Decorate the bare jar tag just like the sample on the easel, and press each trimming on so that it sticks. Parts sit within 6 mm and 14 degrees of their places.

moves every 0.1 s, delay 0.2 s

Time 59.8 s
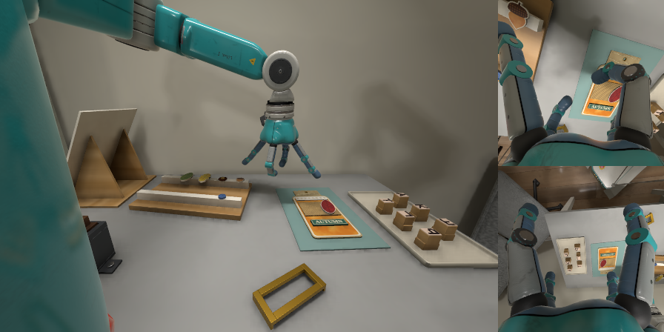C519 R569499282499600500434499575126t500427623i572500623m500572623r428500623e603456218 L513541361502600509534491594040t500526611i592500612m500473612r410500614e444465357 E549519

L467497512498466502500
L466498512498466502500
L466498512498465501500
L466499511498466501500e478494494
L466499512498466501500
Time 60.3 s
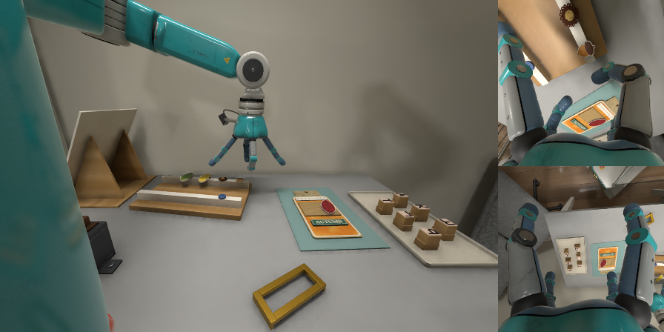C519 R569499282499600500434499575126t500427623i572500623m500572623r428500623e603456218 L495540367495600503471495595040t500526611i592500612m500473612r410500614e431463354 E549519

L466500512499466500500
L466502512498466500500
L467502512498466500500
L469503511498466500500
L472505509499467499500
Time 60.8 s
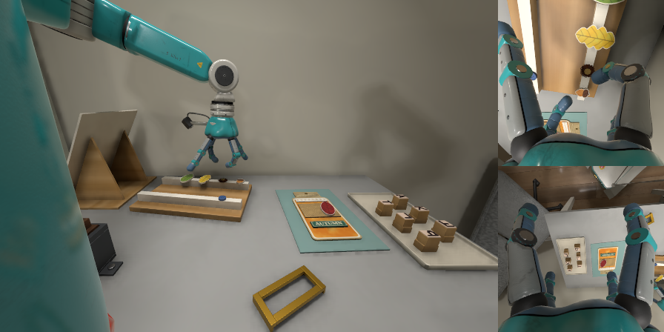C519 R569500282499600500434499575126t500427623i572500623m500572623r428500623e603457218 L479542373494600496423498564040t500526611i592500612m500473612r410500614e421462351 E549519

L479507507499470499500
L486507504499476499500
L493504502499486500500
hold
hold
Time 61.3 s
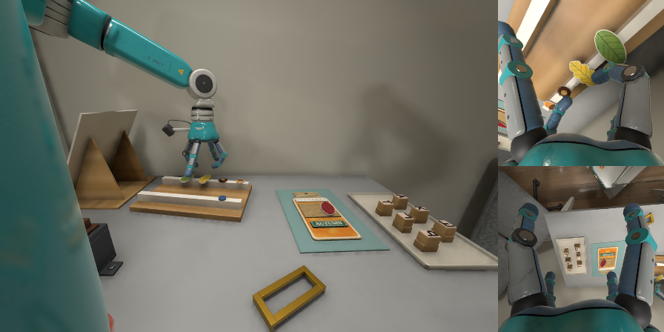C519 R569500282499600500434499575126t500427623i572500623m500572623r428500623e603457218 L468546377499600492401500515040t500526611i592500612m500473612r410500614e413462347 E549519

hold
L499508499501501499500
L499517500
L499518500
L500515500
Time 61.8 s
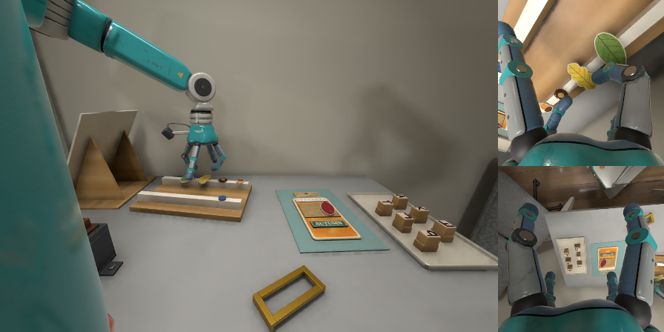C519 R569500282499600500434499575126t500427623i572500623m500572623r428500623e603456218 L468550377499600492401500515040t500526611i592500612m500473612r410500614e414463348 E549519

L499512499
L499509499
hold
hold
Lt500495500i504500496m500505500r493500494
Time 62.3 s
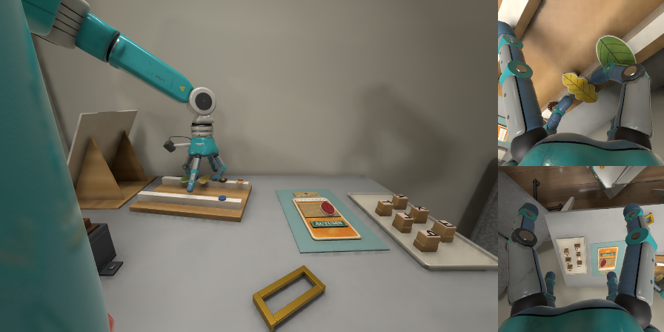C519 R569500282499600501434499575126t500427623i572500623m500572623r428500623e603457218 L468555377499600493401500515039t500526611i592500612m500474611r410500614e415465349 E549519

hold
hold
Lt500497500m500504500
Lt500497500m500504500
Lt500497500m500500501
Lt500496500
